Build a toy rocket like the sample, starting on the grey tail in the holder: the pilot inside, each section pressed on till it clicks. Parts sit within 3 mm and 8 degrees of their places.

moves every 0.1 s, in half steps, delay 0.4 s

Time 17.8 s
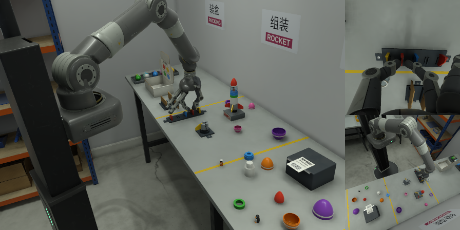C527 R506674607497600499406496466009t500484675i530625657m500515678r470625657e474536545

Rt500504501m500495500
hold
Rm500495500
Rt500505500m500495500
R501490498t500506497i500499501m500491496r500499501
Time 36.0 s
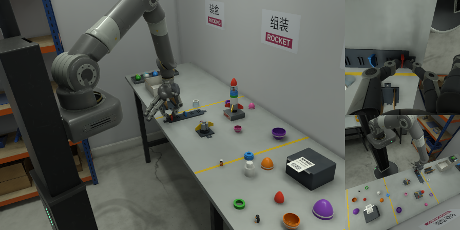C527 R478675596497600499406496466009t500483676i530625657m500515678r470625657e467524544

Rm500495500
Rt500505500m500495500
R500488500t500505498i500499501m500492497r500499501
R500468500t500516492i500494505m500475486r500494505
R504448495500508500500t500527484i500493506m500460473r500493506
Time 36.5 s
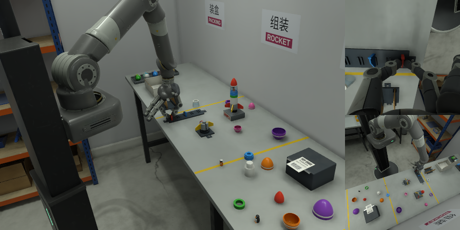C527 R478675596497600499406496466003t500486676i530625657m500512678r470625657e467524544

R512432486500524500500t500529482i500493506m500456469r500493506
R522440477500544500500t500529483i500492506r500492506
R528466468501560503500i500492506r500492506
R532486463500568504500i500492506m500456470r500492506
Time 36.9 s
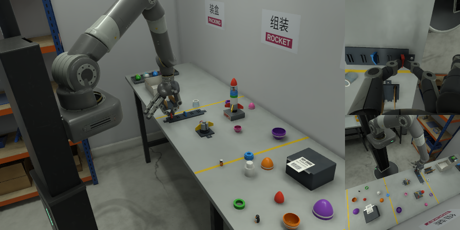C527 R478671596497600499406497467000t500488675i530622659m500510677r470622659e467522542

R536492463501570503500i500492505r500492505
R535494462499570502500i500492505r500492505e496486488
R532494463501570503500i500492505r500492505e496486490
R534496464501570503500i500492504r500492504
